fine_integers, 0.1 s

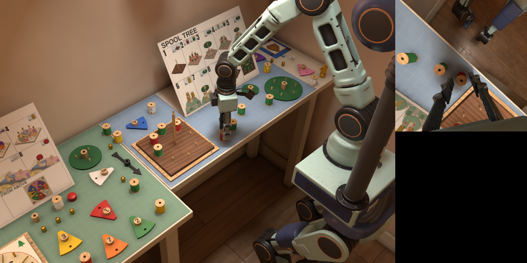R 428 134 50, -2 -1 -100, -85 52 1, 46. Base. Camera -345 927 1125, 54 -46 -70, -65 -76 0
42808,13395,4999,15241,-27256,-18,4626,0,0,0

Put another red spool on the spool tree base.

42808,13395,4499,15261,-27287,-6,4625,-1,-1,0
